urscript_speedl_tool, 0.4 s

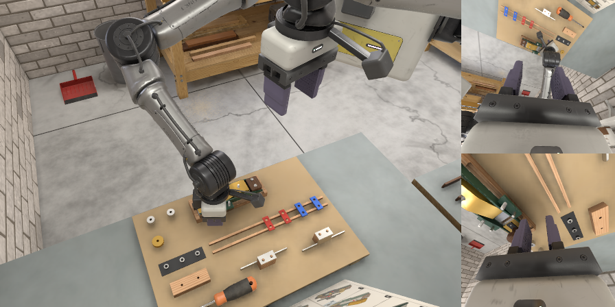R -36 712 406, -1 100 1, 2 1 -100, 28. L 90 306 375, 0 100 0, -79 0 -61, 52. Base. Camera 808, 0 76 65, 100 0 0

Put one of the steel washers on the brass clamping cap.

speedl(in_tool([-0.088, 0.155, 0.080, 0.00, 0.00, 0.82]), a=5) # right
rq_move(185) # right
speedl(in_tool([0.000, 0.000, 0.000, 0.00, 0.00, 0.00]), a=5) # left
rq_move(114) # left
set_base([0.000, 0.000, 0.000])
